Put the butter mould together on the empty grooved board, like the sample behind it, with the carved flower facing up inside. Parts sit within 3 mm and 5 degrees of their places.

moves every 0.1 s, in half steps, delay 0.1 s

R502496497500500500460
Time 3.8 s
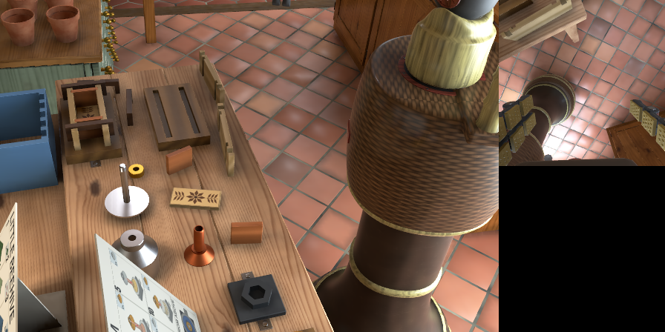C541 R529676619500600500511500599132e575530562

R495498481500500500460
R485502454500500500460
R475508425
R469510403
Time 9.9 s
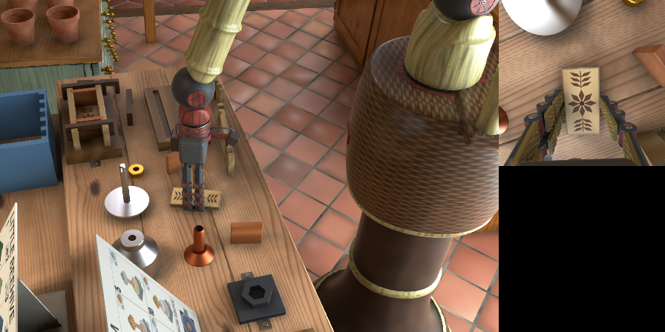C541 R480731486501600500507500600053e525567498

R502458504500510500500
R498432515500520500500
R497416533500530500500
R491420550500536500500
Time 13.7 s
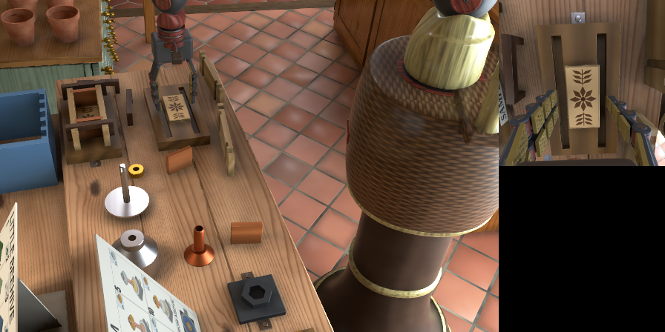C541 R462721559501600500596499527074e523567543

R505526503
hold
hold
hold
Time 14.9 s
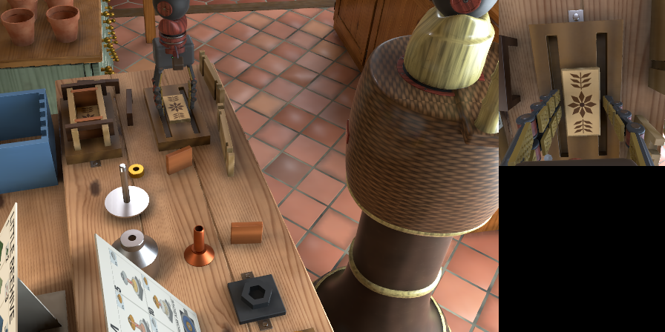C541 R463725560500600499596500526061e522569543

hold
hold
hold
hold
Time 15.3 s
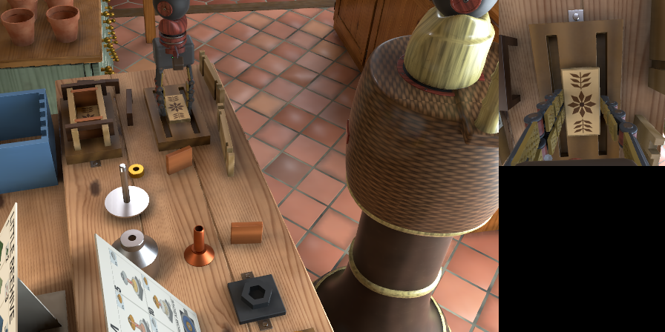C541 R463725560500600499596500526053e522569543

R501496498
R499494497
R499492497500498500500
hold
hold
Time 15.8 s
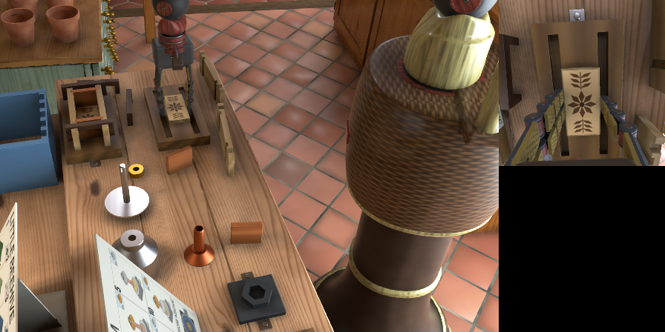C541 R462725559500600499596500527053e522569543

hold
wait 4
R503500499
R503504499
hold
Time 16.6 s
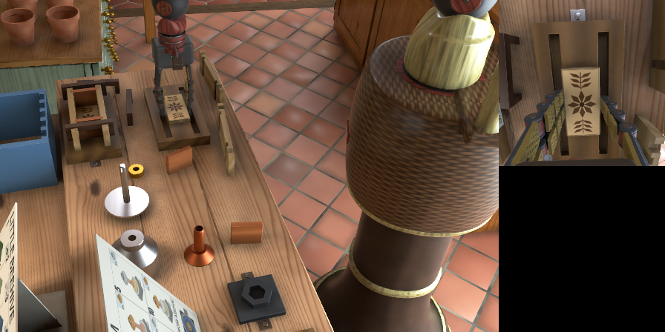C541 R463725559501600499596500527053e522569543

hold
R503500499502500501517
hold
hold
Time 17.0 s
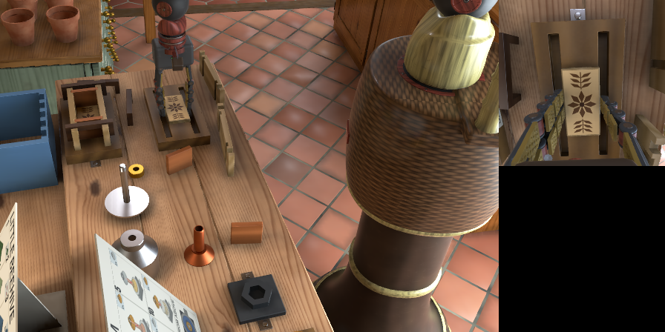C541 R463725559500600500596500527053e522569543

R503500499
hold
hold
hold
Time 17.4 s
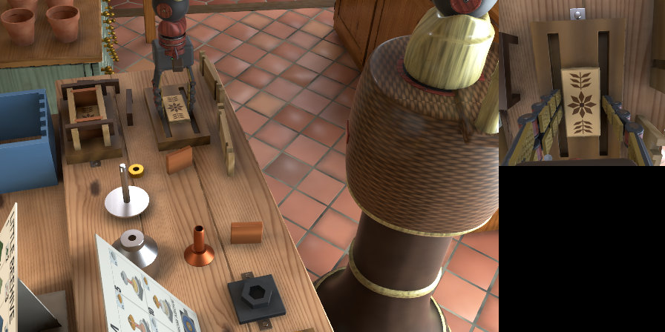C541 R463726559500600500596500527067e522569543

hold
R503492499
R503476499
R504458498499502502500
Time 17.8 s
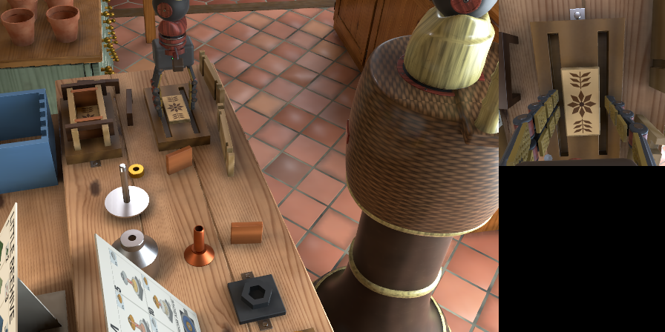C541 R463725559500600500596500527070e522569543

R519446483
R538448467500504500500
R560454445501506498500
R571460431500508500500
